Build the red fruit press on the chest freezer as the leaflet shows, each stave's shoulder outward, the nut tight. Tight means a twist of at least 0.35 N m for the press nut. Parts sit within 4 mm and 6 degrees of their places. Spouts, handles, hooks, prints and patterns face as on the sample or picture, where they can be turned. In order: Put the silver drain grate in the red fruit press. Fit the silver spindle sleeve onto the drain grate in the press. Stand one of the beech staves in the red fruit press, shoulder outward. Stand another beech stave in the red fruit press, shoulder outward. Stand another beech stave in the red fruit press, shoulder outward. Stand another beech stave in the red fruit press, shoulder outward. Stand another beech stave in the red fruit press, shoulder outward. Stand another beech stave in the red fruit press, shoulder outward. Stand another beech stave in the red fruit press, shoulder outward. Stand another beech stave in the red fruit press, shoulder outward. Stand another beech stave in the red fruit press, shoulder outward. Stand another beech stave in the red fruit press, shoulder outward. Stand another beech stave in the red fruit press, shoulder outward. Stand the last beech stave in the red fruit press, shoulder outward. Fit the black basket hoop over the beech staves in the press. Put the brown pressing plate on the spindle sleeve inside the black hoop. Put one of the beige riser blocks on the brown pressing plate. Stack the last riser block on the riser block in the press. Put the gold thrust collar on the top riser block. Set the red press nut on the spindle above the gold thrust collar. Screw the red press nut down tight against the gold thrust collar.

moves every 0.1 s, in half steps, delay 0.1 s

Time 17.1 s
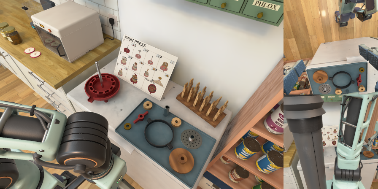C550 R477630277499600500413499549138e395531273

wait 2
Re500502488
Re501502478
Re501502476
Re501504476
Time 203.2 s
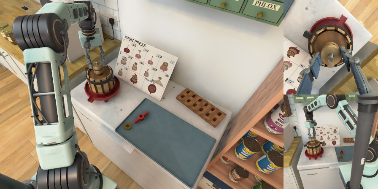C550 R437649425499600499405499468052e439555341

hold
hold
R500500500500500500514
hold
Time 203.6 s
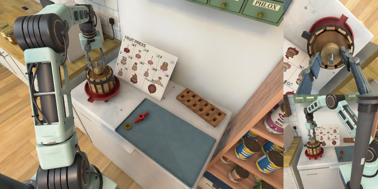C550 R437650425499600500405499468052e439555342

hold
hold
R500496500
R500486498
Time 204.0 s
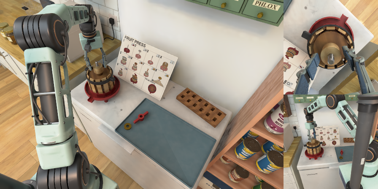C550 R437650425499600500405499468066e439555341

R503474495500502500500
R506470481498506500500
R512476464498514500500
R518500442498530500500
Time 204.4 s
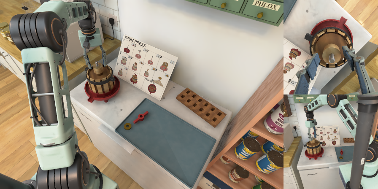C550 R438645422499600499404499471066e440553339

R526524424496548499500
R536544414494564501500
R548554408492576500500
R555558409491580502500e502480470
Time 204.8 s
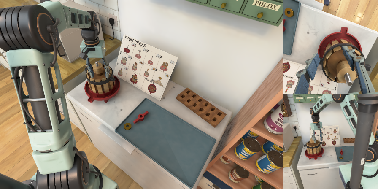C550 R444651405498600496401499512066e440545329

R561558412491582502489
R566560416491582502500
R572558419493580503500
R574558419495582505500
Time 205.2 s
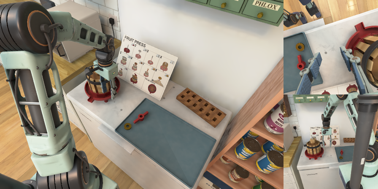C550 R458664386493600493426499568055e442542324

R574560419495584505500
R571562425497580505500
R566566430497576505500
R555564442499568506500
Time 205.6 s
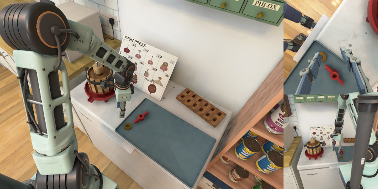C550 R473678369485599497480500598055e449542324

R539560457499556504500
R521544478500536502500
R508528491500522500500
R503514496500510500500
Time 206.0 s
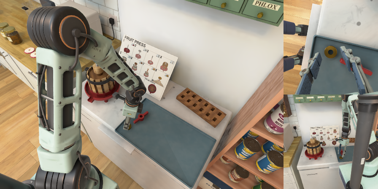C550 R480689361482598503517500599055e457545329

R500504500
hold
hold
R500512500e495508513
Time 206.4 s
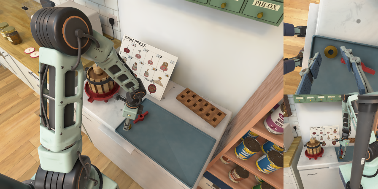C550 R480690361482598503520500598055e458546330

R498524500e500516520
R498528500e508516520
R500524500e511512517
R502514500e506508509
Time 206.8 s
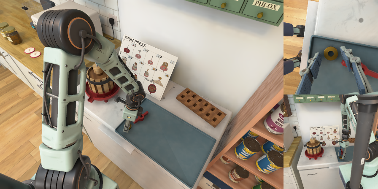C550 R480695360482598503520500598055e458549334

Re502502502
hold
R498500500500502500460
R498500500498502500460
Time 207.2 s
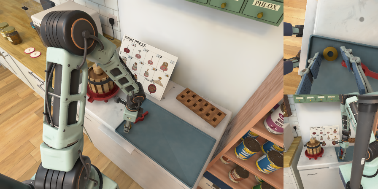C550 R480696361482598503520500598055e459550335

R500500500500500500460
R500500500500498500460
R500500500500500500490
R500500500500500500490
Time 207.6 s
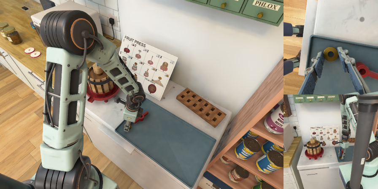C550 R480696361482598503520501598039e459550335

R500500500500500500490
hold
hold
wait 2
R500486500
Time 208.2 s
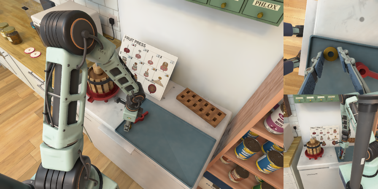C550 R480696361482598503520501598039e459550335

R499470504
R490454518
R480444539500502500500
R467430563500504500500
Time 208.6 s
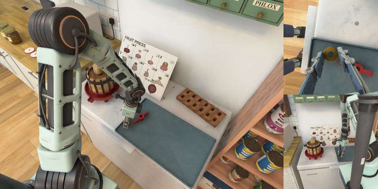C550 R479689363482598503520500598039e456547332

R457420581500508500500
R453420588500510500500
R453422588500508502500
R451422590500508502500
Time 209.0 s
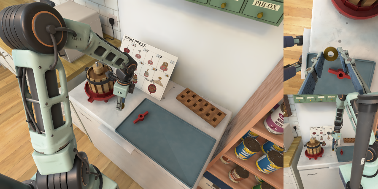C550 R470672381483598504526501597039e446543326

R450420592500510500500
R451422590500510500500
R450422592502510502500
R451422590502510502500
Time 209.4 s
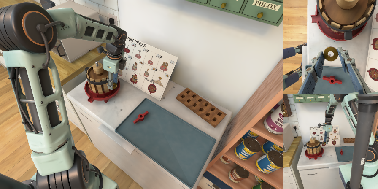C550 R459654401483598504533502595039e440544327

R447422587502510500500
R442422582502510500500
R439432569502508500500
R439448551502506502500
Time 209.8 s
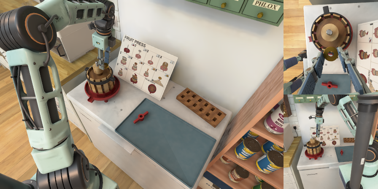C550 R448637420483598505540502592039e436548333

R445472528502506502500
R465498513
R483514505500502500500
R493514503
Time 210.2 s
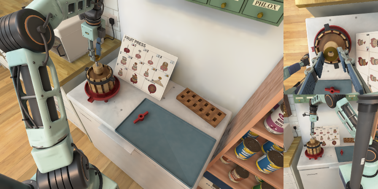C550 R438633425483598506543502590039e433551336

hold
hold
hold
R502510500
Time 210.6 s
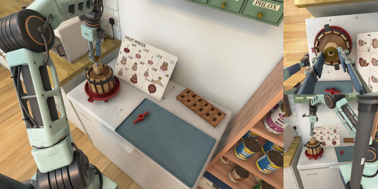C550 R438634426483598506543502590039e432552336

R502520498502500500500
R500524500
R498520500
R500524500e491508506
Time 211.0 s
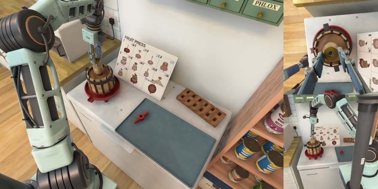C550 R438638426483598507543501590039e432552336

R502528500
R502526500
R502522500
R502512500
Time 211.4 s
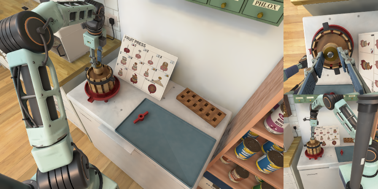C550 R438645425483598507543501590039e431553338

hold
hold
R502500500500500500514
hold
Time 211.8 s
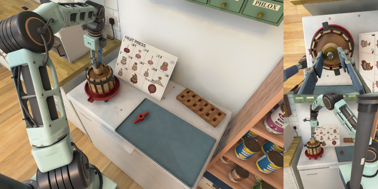C550 R438645425483598507543501590039e431554338

R500500500
hold
R500494500
R502484498
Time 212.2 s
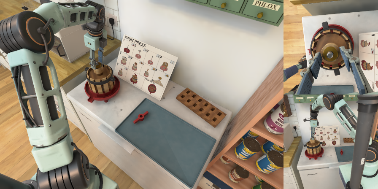C550 R438645425483598507543501590053e431554338

R516482493500496498500
R536492485500488498500
R558510475498470498500
R574530466498444498500
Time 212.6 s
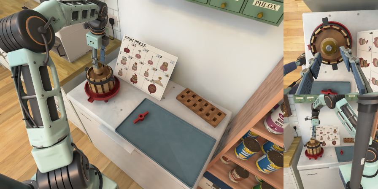C550 R443643423484598506536500593053e433552337

R583542456499420496500
R585550442499402494500
R586552432502392492500
R582552427504392493500
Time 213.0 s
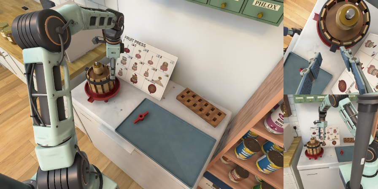C550 R461652412486599496474500597053e442551338

R580552420505390495540
R578552420505390495540e532480474
R578552420507390495540e532480472
R575554422507390495540
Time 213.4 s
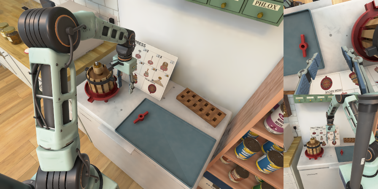C550 R478664394495600493411499546068e450547333

R573560425507392497540
R568568428506392499534
R552570443506404501500
R537568459504418501500
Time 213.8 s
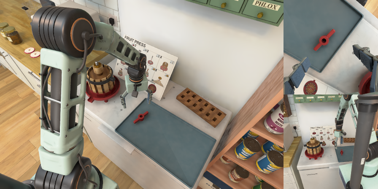C550 R493678378499600497405499468122e461545328

R521556478502440500500
R510540492502460500500
R502520498502480500500
R500508498
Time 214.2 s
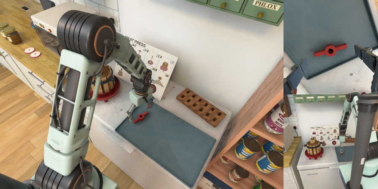C550 R497689374499600500426499432122e471548329

hold
hold
hold
R500510500
R500522500
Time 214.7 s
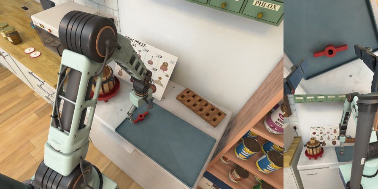C550 R497689374499600500426499432122e471548329

R500532500
R500534500
R500532500
R500524500
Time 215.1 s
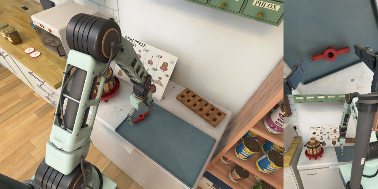C550 R497695374499600500426499432122e473552333

R500514500
hold
hold
R500498500500500500460
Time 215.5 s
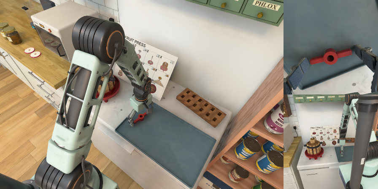C550 R497699374499600500426499432122e474554335

R500500500500500500460
R500500500500500500460
R500500500500500500460
R500500500500500500490
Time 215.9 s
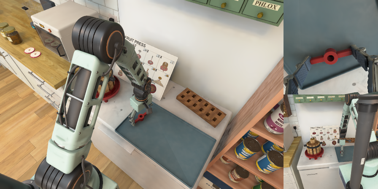C550 R497699374499600500426499432104e474554335

R500500500500500500490
R500500500500500500490
hold
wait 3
R500488500
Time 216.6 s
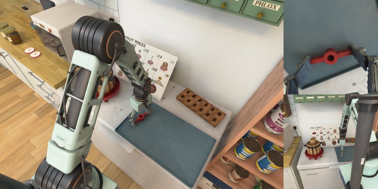C550 R497699374499600500426499432104e474554335

R498474502
R486460509
R472448519498498500500
R452436533498492500500
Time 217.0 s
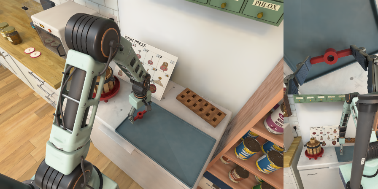C550 R495692375499600500426499432104e472551332

R436430542500488500500
R424426550500484500500
R420426551500482500500
R420428553500480502500e458486485
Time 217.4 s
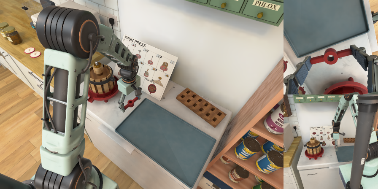C550 R481677385500600499434499425104e463545328

R420428553502480502500
R420430553500482500500
R420428553500482500500
R420428553500482500500
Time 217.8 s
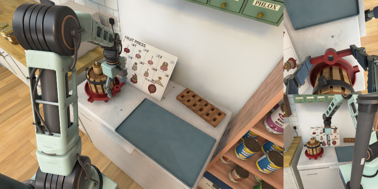C550 R464661397500600499445499416104e454543325

R422430553502482502500
R423430556502482502500
R427430558500482500500
R434432562500482500500
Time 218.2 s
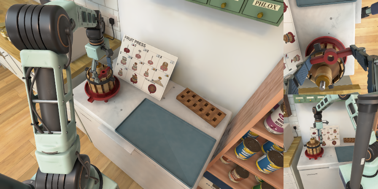C550 R447646409499600499457499410104e450544327

R446442562502484500500
R467458561502488502500
R483480552502490502500
R493504533502492500500
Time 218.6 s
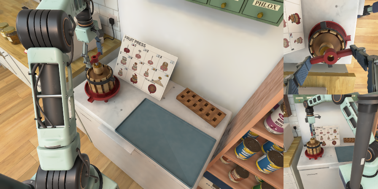C550 R437635422499600499467498405104e446550336

R497514516
R499512504502498500500
hold
hold
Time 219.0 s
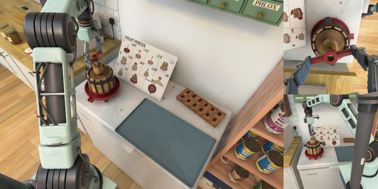C550 R437637426499600499471499404104e446553340

hold
R502510500
R502520500
R502522502
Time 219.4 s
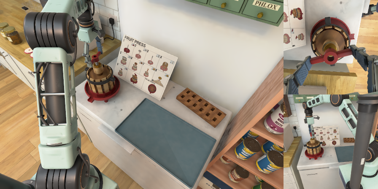C550 R437639425499600499470499404104e446553340

R500516500
R500508500
hold
hold
R502502500498522500500
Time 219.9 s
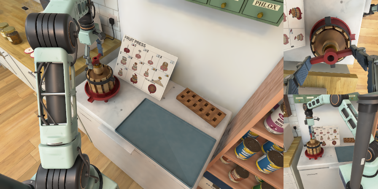C550 R437641426499600500470499404104e446554341

R502500500498548500500
R502500500500572500500
R502500500500582500500
R502500502498568500500
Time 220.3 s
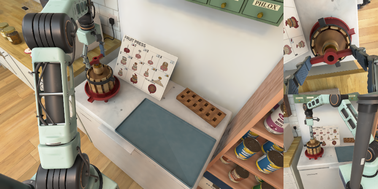C550 R437641426499600500442499419104e445553340

R502502502498546500518
R502502502500522500500
R500500500
hold
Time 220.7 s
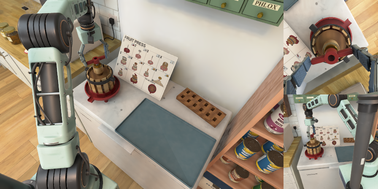C550 R437641426500600500416500446116e443554340

R498500502
R491502513
R484504519
R472506517
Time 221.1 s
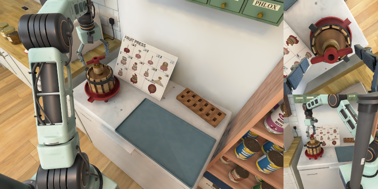C550 R437641427500600500416499446122e443554341

R464504505
R462502488500500500500
R466500475
R491500474
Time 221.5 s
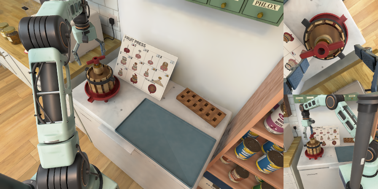C550 R428642427500600499416499446122e439555342

R517500475e502480478
R531500459498498502500e507470467
R527500438498496502500
R507500428500494500500
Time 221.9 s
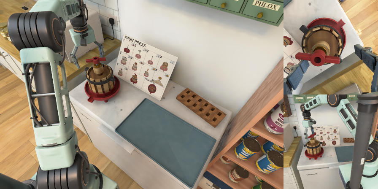C550 R431642421499600499417499445122e440551337

R482500429500492498500
R457500442498490498500
R440500463498488500500
R436500493500486500500
